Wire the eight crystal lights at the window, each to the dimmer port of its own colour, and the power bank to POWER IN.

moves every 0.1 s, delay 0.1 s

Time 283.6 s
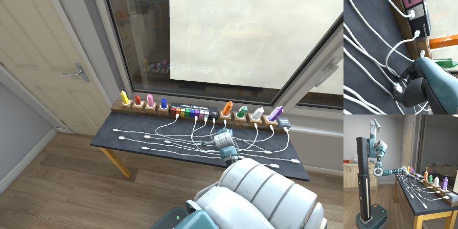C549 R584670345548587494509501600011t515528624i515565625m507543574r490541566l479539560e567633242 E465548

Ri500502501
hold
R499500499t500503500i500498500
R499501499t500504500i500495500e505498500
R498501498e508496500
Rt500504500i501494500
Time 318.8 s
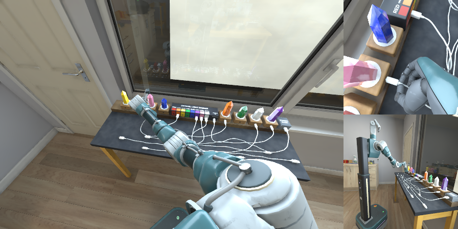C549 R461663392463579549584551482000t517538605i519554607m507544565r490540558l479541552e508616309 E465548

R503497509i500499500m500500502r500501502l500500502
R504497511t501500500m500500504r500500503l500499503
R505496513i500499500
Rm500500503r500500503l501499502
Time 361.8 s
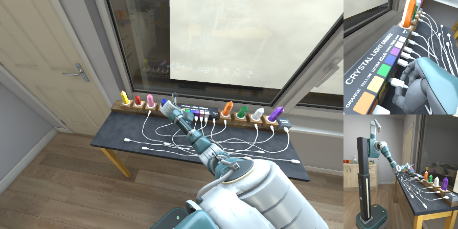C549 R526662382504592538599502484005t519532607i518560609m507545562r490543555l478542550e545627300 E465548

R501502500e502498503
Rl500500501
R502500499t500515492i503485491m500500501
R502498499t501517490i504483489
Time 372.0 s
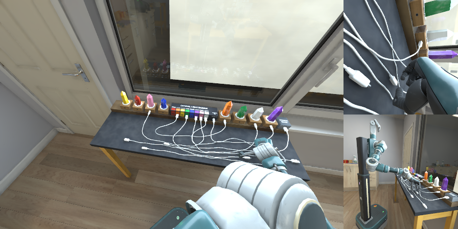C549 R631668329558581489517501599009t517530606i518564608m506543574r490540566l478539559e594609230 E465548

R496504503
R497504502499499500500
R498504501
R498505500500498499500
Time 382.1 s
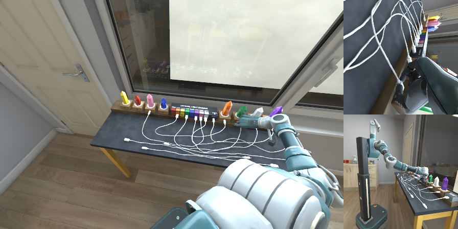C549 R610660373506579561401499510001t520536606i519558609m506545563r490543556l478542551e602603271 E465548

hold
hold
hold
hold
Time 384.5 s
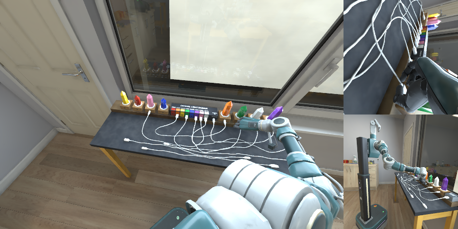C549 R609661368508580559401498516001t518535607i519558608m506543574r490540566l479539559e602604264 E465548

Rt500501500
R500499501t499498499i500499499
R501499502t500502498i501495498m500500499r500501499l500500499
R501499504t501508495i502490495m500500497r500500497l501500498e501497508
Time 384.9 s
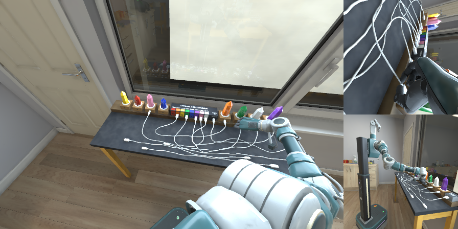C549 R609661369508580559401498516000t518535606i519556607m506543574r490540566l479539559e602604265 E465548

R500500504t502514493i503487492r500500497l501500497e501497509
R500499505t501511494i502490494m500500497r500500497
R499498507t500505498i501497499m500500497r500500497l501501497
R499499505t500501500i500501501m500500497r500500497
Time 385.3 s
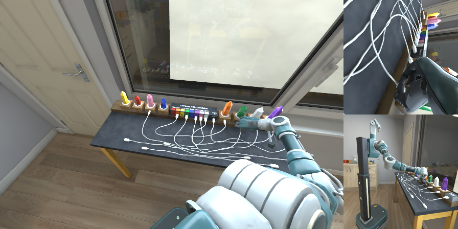C549 R609661371508580559401498516000t518540604i520551605m507544570r490540562l479539556e602603267 E465548

Rt499498502i499506503m500499503r500500502l500500502
Rm500500505
Rt499498502i499504502r500499503l500499503
Rr500500502l500500502
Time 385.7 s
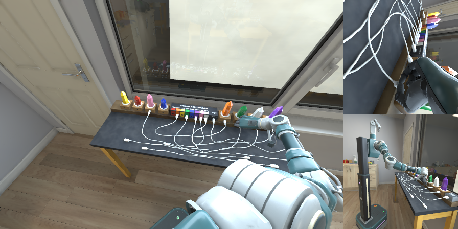C549 R610661371508580559401498516000t518539606i519556607m507543573r490540564l479539558e602603268 E465548

Ri499502501r500500502
R499499500t500494501i499506501l500500501
Rt500488501i498512501l500500501
Rt500487501i499508500
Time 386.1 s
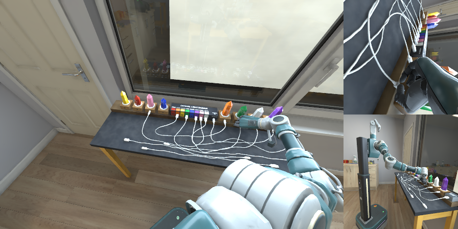C549 R610660371508580559401498516004t517533606i518562608m507544574r490540566l479539559e602603268 E465548

Ri499503499
Rt500499500i500499500
R499499499t500503500i500499500
R500500499
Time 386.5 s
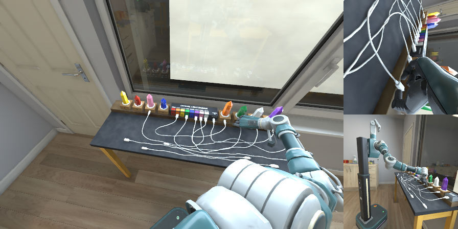C549 R610661371508580559401498516012t517527607i517565608m507544574r490540566l479539560e602603268 E465548

R500501499
R500502500
R499502500
R499502501
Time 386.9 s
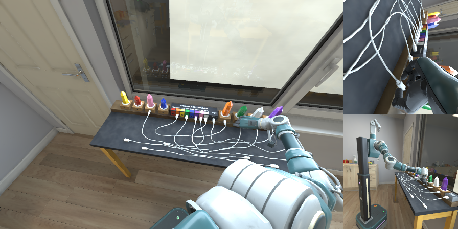C549 R610661371508580559401498516011t517528607i517565608m507544574r490540566l479539560e602603268 E465548

R499501500
hold
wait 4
R500499498
hold
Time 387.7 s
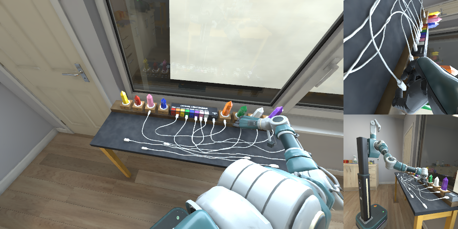C549 R610662372508580559401498516011t517528607i517565608m507544574r490540566l479539560e602604268 E465548

hold
hold
R497500496
R497501493
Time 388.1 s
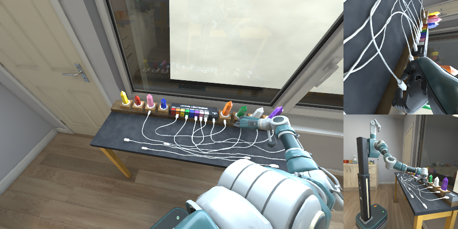C549 R610662371508580559401498516011t517528607i517565608m507544574r490540566l479539560e602604268 E465548

R497502491
R496502492
R497501494
hold
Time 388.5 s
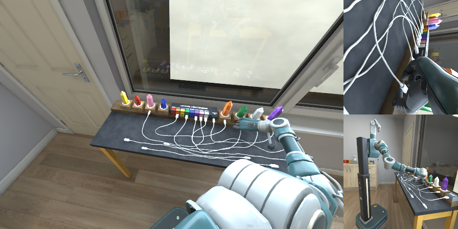C549 R609663368508580559401498516011t517528607i517565608m507544574r490540566l479539560e602605265 E465548

R499499499
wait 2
Rt500504500i501495500
R499499500
Ri501495500
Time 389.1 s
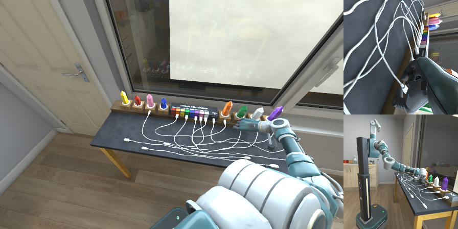C549 R609663368508580559401498516006t517532607i518561608m507544574r490540566l479539560e602605264 E465548

Rt500502500i500495500
Rt500502500
Rt500502500
Rt500503500
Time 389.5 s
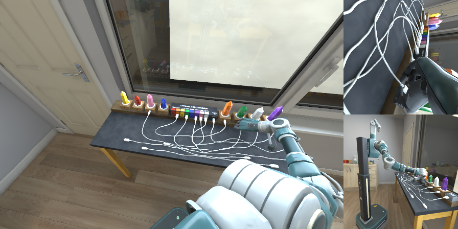C549 R609663368508580559401498516001t517534607i518557608m507544574r490540566l479539560e602605265 E465548

Rt500503500
Rt501502498i501496498r500501499l500500499
Rt500501499i500500499r500501500l501500500
Rt500502498i500497498
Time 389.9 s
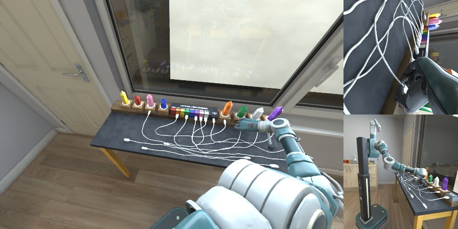C549 R609663368508580559401498516000t518536606i519555607m507544574r490540565l479539559e602605265 E465548

Rt500506497i501494497m500500497r500500498l500501498
Rt501510495i502490495r500500497l500500497
Rm500500497
Rt501507497i501493497m500500497r500500497l501500498
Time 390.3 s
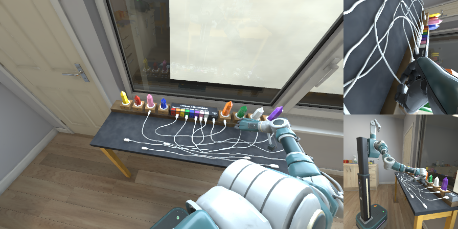C549 R609663368508580559401498516000t517538605i519554607m507544570r490540562l479539556e602605265 E465548

R499499500t501504498i501495498m500500497r500500497l501501498
R499497500t501503499i501496499m500500497l501501498
R499496501t500502499i500497499m500500497r500500497l500500498
R499496501i500498499m500500497r500501498l500500498
R499496502t500502499i500498499m500501499l499501499
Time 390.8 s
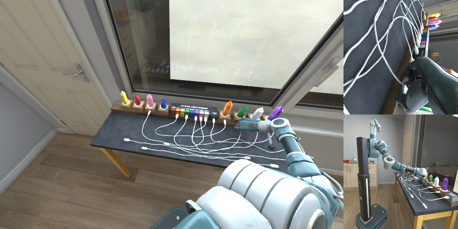C549 R609662368508580559401498516000t518537606i519554608m507544566r491541559l479540554e602604265 E465548

R499497503t500502500m500500501r499501501l500500501
R499498504t500501500i500499500m500500503r499500502l500500502
R500499505m500500504r500500503l500499502
R500498505l500499502
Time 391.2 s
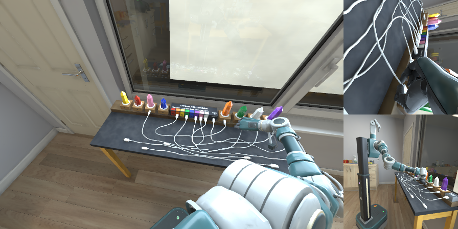C549 R609662369508580559401498515000t518537606i519554608m507544568r490541560l479540555e602604266 E465548

Rm499500503r500500502
R499498504l501500502
R499499504r500499502
Rm500500501
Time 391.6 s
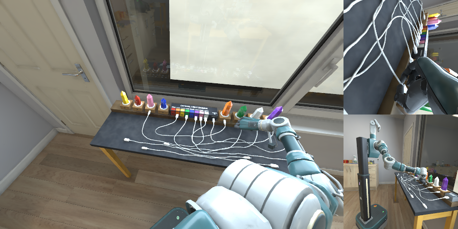C549 R609662369508581559401498515000t518537606i519554608m506544571r490540563l479539557e602604266 E465548

hold
R499499505i500499500m500500501
R499498507
R498497509t499501500
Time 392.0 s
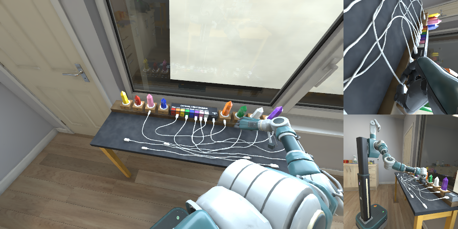C549 R609662370508581559401498515000t518537606i519554608m506544572r490540564l479540558e602604267 E465548

R498497510l500500501
R499497511
hold
Rt499502500i500498500l500500499
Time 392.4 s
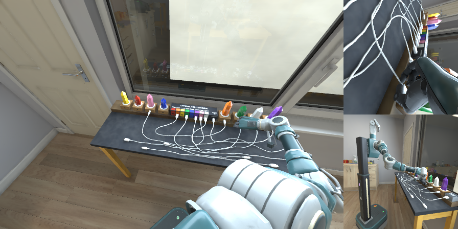C549 R609662371507581558401498515000t519537605i519555607m506544572r490540564l479540558e602604268 E465548

Rt499503499i500496499m500500498r500501498l500500498
Rm500500497r500500497
Ri500497499m500500497r500500497l500500498
Rm500500498r500500498
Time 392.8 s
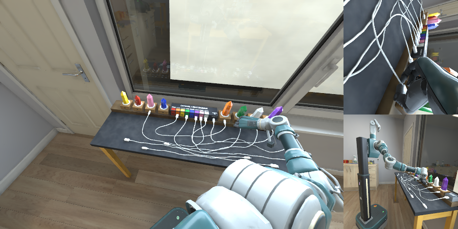C549 R609662371507581559401498515000t519537605i519554607m506544569r490540561l478540556e602604268 E465548

R499497504t499502500i500498500r500501500
R499497502t499500500i500502500m500500502r500500502l501500502
R499498500t498498501i499504501r500499503l501500504
R498498498i499505501r500499503
R498494497t498497501i499505501m500500502l500500502
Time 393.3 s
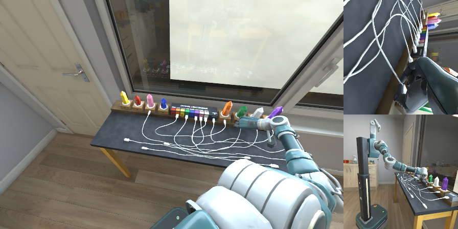C549 R609661370508580559401498516000t519536606i519557607m506544570r490540563l479539558e602604266 E465548

R498489496m500500502r500500502
R498483494i500501500m500500502
R497480492i500499500m500500502
R498480491m500500502e507491491
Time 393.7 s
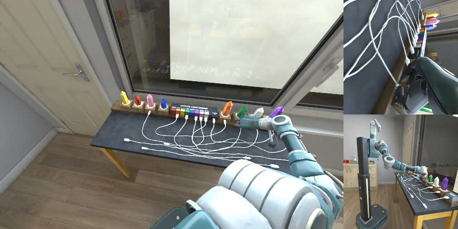C549 R609656368508580559401498516003t517534607i518560608m506544573r491540566l479539559e604602262 E465548

R498482492t500501500
R498488495
hold
hold
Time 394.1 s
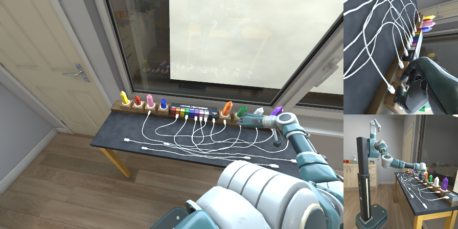C549 R608651366508580559401498516002t517535606i518560608m506543574r491540566l479539559e605600260 E465548

hold
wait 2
Rt500498503i499503504
Rt500487512i497515513
Rt501472518i497532517
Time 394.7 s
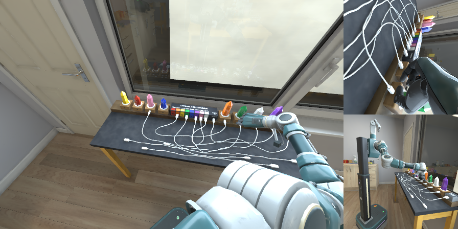C549 R608651366508580559401498516015t517527615i516570619m506543574r491540566l479539559e605600260 E465548

Rt501463513i497537510
Rt499467504i500529501
Rt497480499
hold
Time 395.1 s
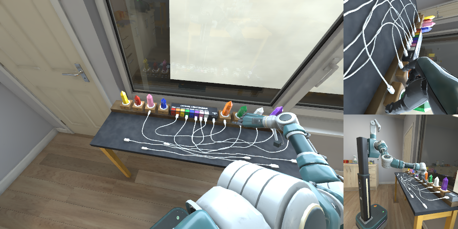C549 R608651366508580559401498516069t517490624i515605624m506544574r491540566l479539559e605600260 E465548

hold
R500493492500501500500t500501500i501499500
R503487485500503500500t500507501i500493502
R510487478500509501500t500512501i500488501
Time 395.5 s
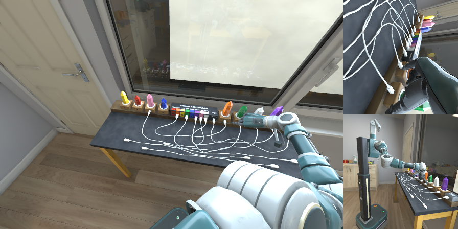C549 R609648363509580559401498517068t515491624i515603624m506544574r491540566l479539559e606599256 E465548

R518492476499516501500t500515501i500485501
R525496475499519501500t500513500i500488500
R529498475499520501500t500512500i500488500e493507474
R530499474499520501500t500514500i500488500e491509476
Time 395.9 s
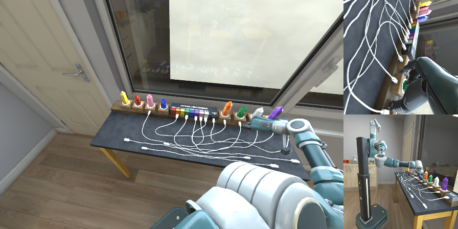C549 R619646354521582554408497540042t515508624i515586625m506544574r491540566l479539559e605600244 E465548

R530499474499520501500t500513500i500488500e489511479
R531498474499519501500t500511500i500488500e488511482
R531499475499520501500t500509500i500488500
R530499475499520501500t500508500i500495500e492505485
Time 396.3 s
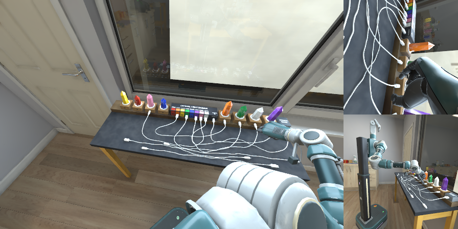C549 R634646342535583543425497566018t515523625i515568626m506544574r491540566l479539559e600604236 E465548

R530498475499520500500t500503500i500496500e490508488
R531498475499520501500t500503500e491508490
R531499475499520501500t500505498i501492498m500500499
R531499475499519501500t500502500i500499500m499500500
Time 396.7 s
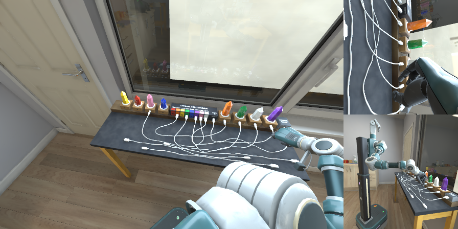C549 R646646333542585533444496582012t515528624i516565625m506543574r491540566l479539559e597605230 E465548

R531499475499519500500t500507498i500493498m500500499r500501499l500500499
R531498475499519500500t501514496i502487496m500500497r500500497l500500497e494506498
R530500476498520500500t499498501i499502501m500500501r500500501l500499500e493510502
R528506478498520501500l500500501
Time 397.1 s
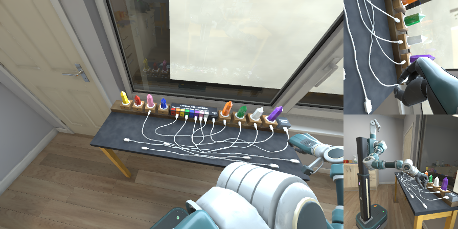C549 R661646321549586516471498596002t515534623i516559624m506543573r491540565l479539558e595607228 E465548

R525512481499520501500m500500502
R517519486499519501500
R508524493499519500500
R501524499498519500500
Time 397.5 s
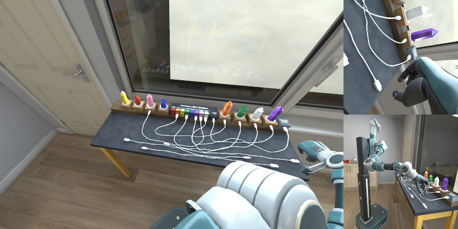C549 R667655316549587501498500600011t514528625i515565626m506544574r491540566l478539559e592610229 E465548

R499522502499519500500t501500500
R498518502499515500500
R498516501499510500500
R498509500
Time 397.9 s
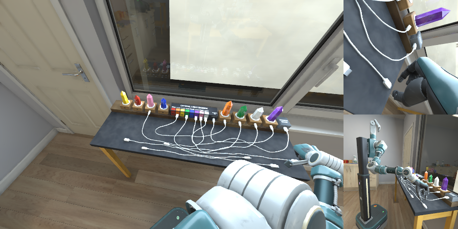C549 R668662316548587491516501599011t515528625i515565626m506544574r491540566l478539559e588617234 E465548

R498503500500502500500
hold
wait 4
R499499501
hold
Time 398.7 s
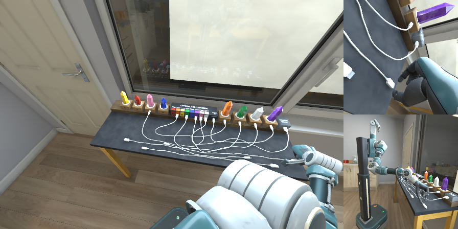C549 R668663316548587490518501598011t515528625i515565626m506544574r491540566l478539559e588618234 E465548

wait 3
R499501501
R499503502
R499505503
R499505503500499499500
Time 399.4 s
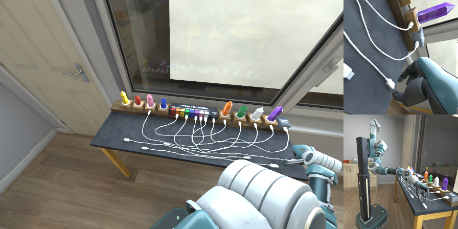C549 R668664316548587490518501598011t515528625i515565626m506544574r491540566l478539559e588618235 E465548

R499504502
R498504502
R498505502
R499505502
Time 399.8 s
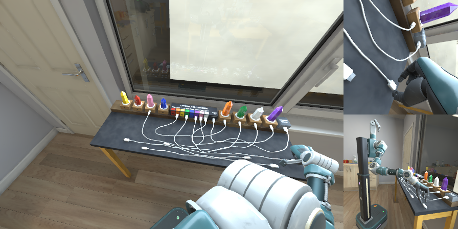C549 R668666317549587491517501599011t515528625i515565626m506544574r491540566l478539559e587618236 E465548

R499505501501500499500
R499504501
R498505500
R499505500
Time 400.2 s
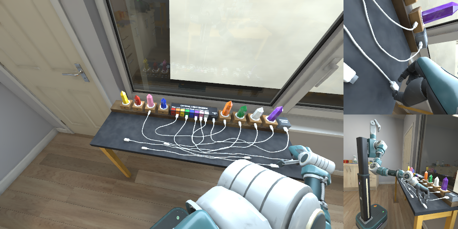C549 R668668318549587491517500599011t515528625i515565626m506544574r491540566l478539559e587619237 E465548

R498505500
R499505500
R498505500
R499505500
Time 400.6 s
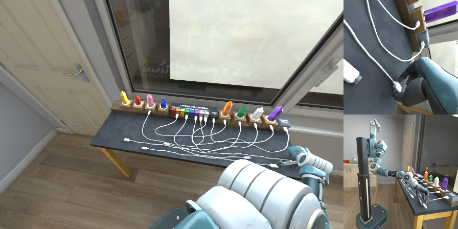C549 R668670317549587491517500599011t515528625i515565626m506544574r491540566l478539559e586619237 E465548

R499499500
R499499500i500501500
hold
hold
